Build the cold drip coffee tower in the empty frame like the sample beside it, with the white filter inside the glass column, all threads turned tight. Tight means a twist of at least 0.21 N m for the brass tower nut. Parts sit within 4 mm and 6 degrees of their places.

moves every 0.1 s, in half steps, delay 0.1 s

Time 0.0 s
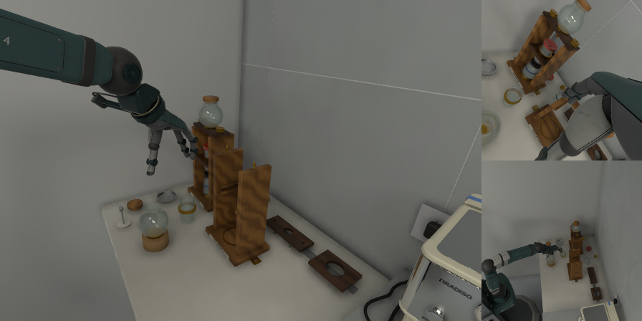C524 R462566390499600500555500584096t515488623i521606624m504606625e403498290

hold
R500498500
R500490500e500490500
R500478500e500478500
R500468500e500468500
R500462500e500462500
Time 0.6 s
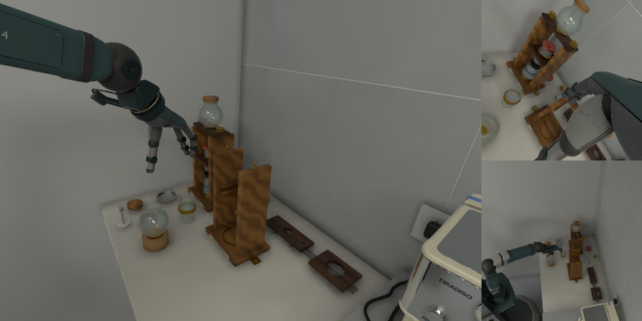C524 R462562390499600500555500584096t515488623i521606624m504606625e403494290

R500452500e500458500
R500446500e498456499
R500450500e500456500
R500456500e500456500
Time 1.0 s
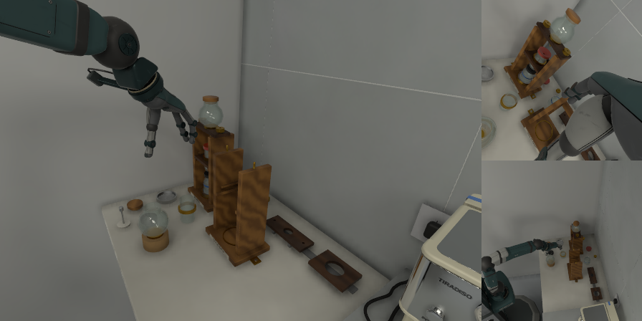C524 R462552390499600501555500584096t515488623i521606624m504606625e403485290

R500458500e500456500
R500456500e500456500
R500456500e500456500
R500458500e500456500
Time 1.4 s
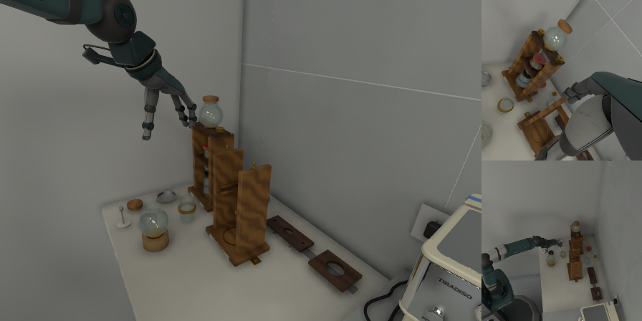C524 R462543390499600501555500584096t515488623i521606624m504606625e403476290

R500458500e500456500
R500456500e500456500
R501456498e500456500
R501456498e500456500
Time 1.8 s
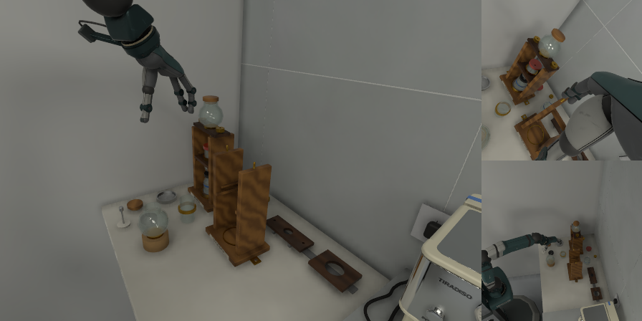C524 R462534390499600500555500584096t515488623i521606624m504606625e403467290

R500456500e500456500
R500454500e500456500
R500456500e500456500
R500458500e500456500
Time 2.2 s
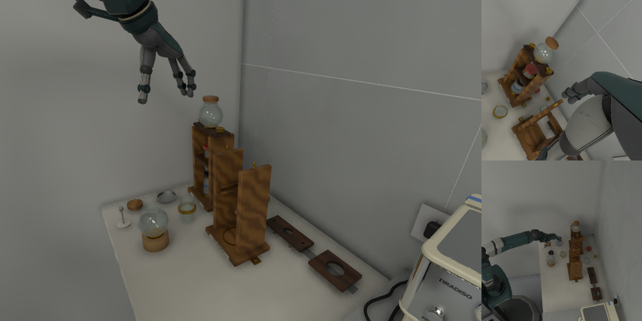C524 R462525390499600500555500584096t515488623i521606624m504606625e403458290

R500458500e500456500
R500458500e500456500
R500456500e500456500
R500456500e500456500
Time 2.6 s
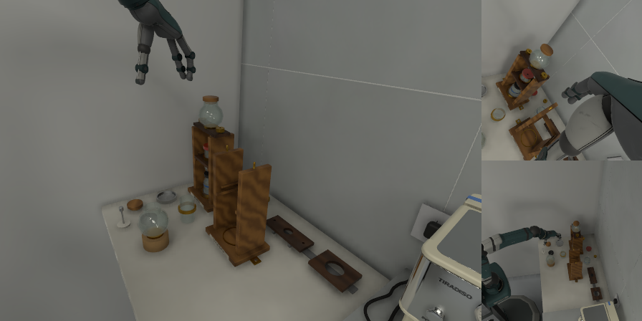C524 R462516390499600500555500584096t515488623i521606624m504606625e403448290

R500458500e500456500
R500464500e502456501
R500474500e501462503
R500484500e502476501
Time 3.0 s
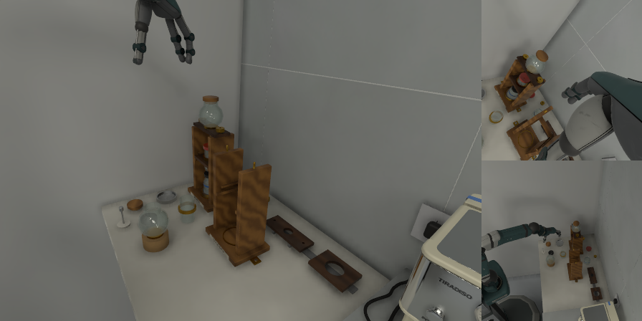C524 R462508390499600500555500584096t515488623i521606624m504606625e403440290

hold
hold
R511498490500504500500
R524498476500508500500
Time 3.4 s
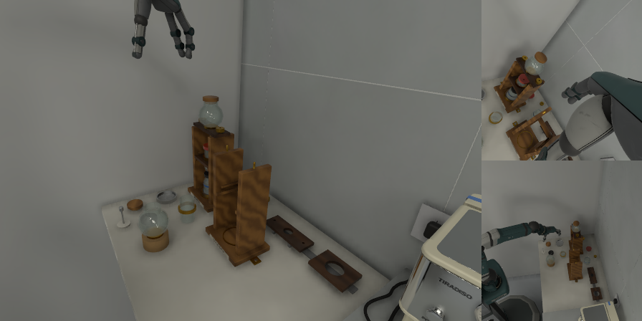C524 R462507390499600500555500584096t515488623i521606624m504606625e403439290

R539498456500512500500
R551498440500516500500
R561498422500522500500
R564498410500524500500
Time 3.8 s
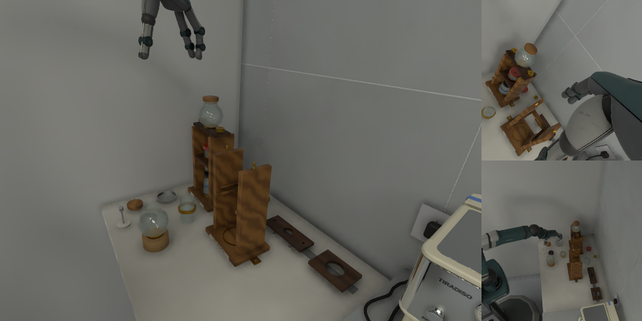C524 R470506381499600501563500577096t515488623i521606624m504606625e401438286

R563498403500526500500
R561500398498526499500
R558500394498526499500
R552500392498528499500
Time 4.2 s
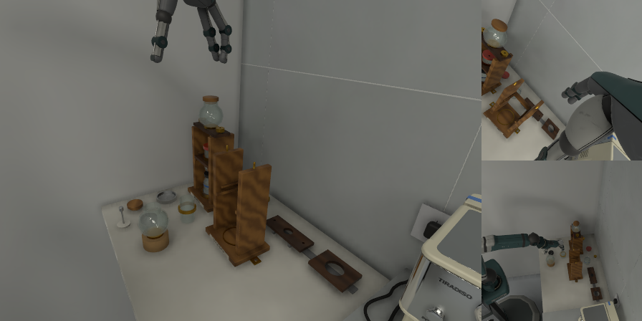C524 R481506364499600501575500566096t515488623i521606624m504606625e398438283

R545498389500528500500
R539498388498528499500
R532500394498526499500
R525500404498524499500
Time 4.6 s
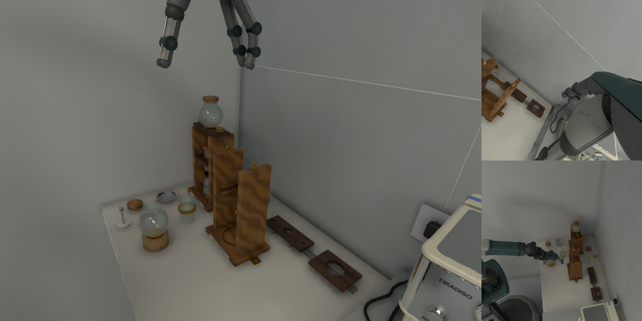C524 R491506340499600501588500548096t515488623i521606624m504606625e391438279

R517500427498518499500
R510498448498512499500
R506500472
R503500488
